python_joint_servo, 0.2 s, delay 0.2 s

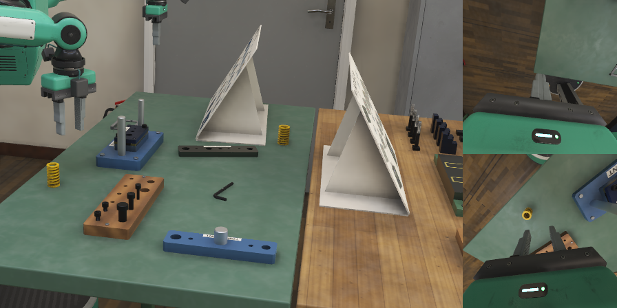R joints 71 121 -74 134 -83 83 61, 254 -535 134, 0 0 -100, 74 68 0, 40. L joints 99 59 -89 121 99 -95 46, 481 262 182, 0 0 -100, -29 -96 0, 0. Torso joints 619. Base. Camera 363 -1947 582, 16 93 -34, 99 -16 5
right.servo_j([1.244, 2.117, -1.294, 2.338, -1.449, 1.450, 1.064])
right.gripper.move(0.040)
left.servo_j([1.735, 1.025, -1.557, 2.112, 1.722, -1.655, 0.795])
left.gripper.move(0.000)
torso.move(0.619)
base.move(0.000, 0.000, 0.000)

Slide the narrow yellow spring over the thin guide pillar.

right.servo_j([1.236, 2.222, -1.460, 2.366, -1.537, 1.317, 0.953])
left.servo_j([1.734, 1.024, -1.558, 2.109, 1.722, -1.654, 0.793])
